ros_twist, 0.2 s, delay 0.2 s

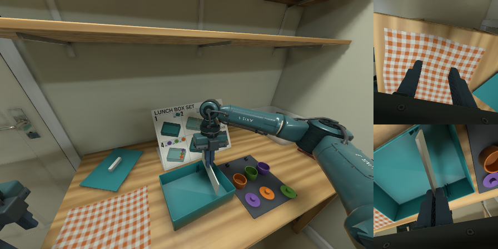R 420 -193 139, -23 2 -97, -7 -100 -1, 3. L 322 300 148, 1 0 -100, 100 5 1, 42. Base. Camera 117 -24 501, 84 -22 -49, -26 -97 0

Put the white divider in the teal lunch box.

right_twist: {linear: {x: -0.003, y: 0.004, z: -0.042}, angular: {x: 0.00, y: 0.00, z: 0.08}}
right_gripper: {position: 0.000}
left_twist: {linear: {x: 0.000, y: 0.000, z: 0.000}, angular: {x: 0.00, y: 0.00, z: 0.00}}
left_gripper: {position: 0.042}
cmd_vel: {linear: {x: 0.000, y: 0.000}, angular: {z: 0.00}}
